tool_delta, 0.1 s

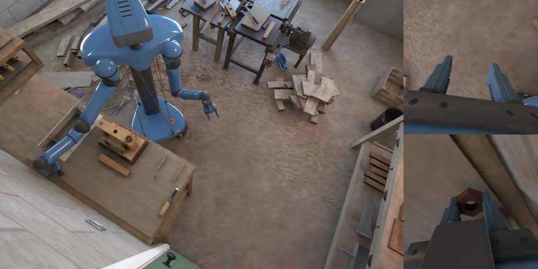R -869 1583 376, 0 100 0, -85 0 -53, 39. L 185 1674 868, 41 84 -37, -91 35 -20, 60. Base. Camera 2443, 5 92 39, 100 -5 0

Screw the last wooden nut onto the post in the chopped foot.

R500500498500500500461 L501499498 B500500500
